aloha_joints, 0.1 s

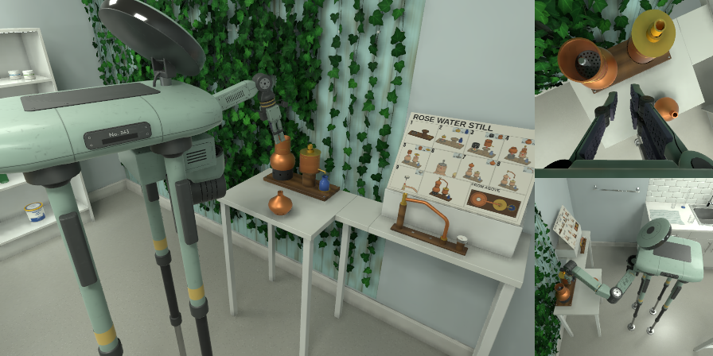R joints -81 102 69 94 74 95 -8, 701 248 247, 24 -10 -97, -17 -98 6, 21. Torso joints 594. Base. Camera -147 -845 724, 53 73 -44, 81 -59 -2
[-1.420, 1.776, 1.210, 1.643, 1.299, 1.649, -0.141, 0.17, 0.594, 0.000, 0.000, 0.000]

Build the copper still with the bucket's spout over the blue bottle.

[-1.526, 1.679, 1.149, 1.815, 1.278, 1.584, -0.071, 0.29, 0.594, 0.000, 0.000, 0.000]
